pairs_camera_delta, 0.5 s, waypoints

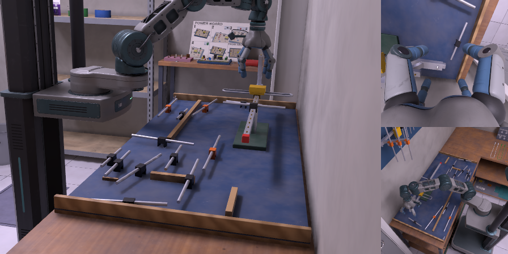R 248 -214 1657, -3 95 30, 74 -18 65, 108, tips 0 -60 157, 66 0 158, 0 67 158, -66 0 158. Base. Camera 445, 3 -96 -29

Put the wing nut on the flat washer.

position x=-58 y=-13 z=+34 rotation rx=+0.4 ry=-15.3 rz=-4.4 grip=-44 thumb thumb_x=+0 thumb_y=+24 thumb_z=+0 index index_x=-23 index_y=+0 index_z=+0 middle middle_x=+0 middle_y=-22 middle_z=+0 ring ring_x=+23 ring_y=+0 ring_z=+0 | base forward=+0 left=+0 turn_left=+0.0
